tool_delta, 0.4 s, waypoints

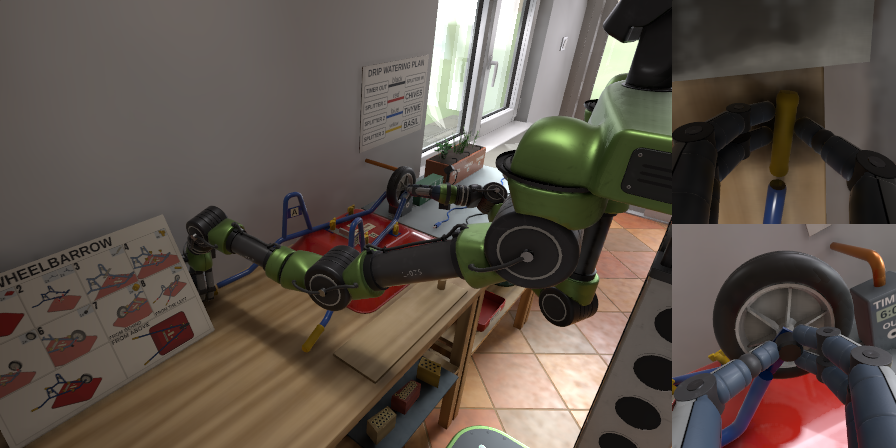R 244 552 1232, -72 20 66, 69 33 65, 10, tips 0 -12 143, 12 16 147, -12 15 147. L -346 709 903, -7 99 -10, -61 4 79, 15, tips 0 17 144, 12 -15 146, -12 -16 146. Base. Camera 730, 0 48 88, 100 -1 0

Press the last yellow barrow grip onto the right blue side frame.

R500500500500500500490t500520490i500487496m500478490 L503501491501492502497t500498500i500501499m500502500 B500500500
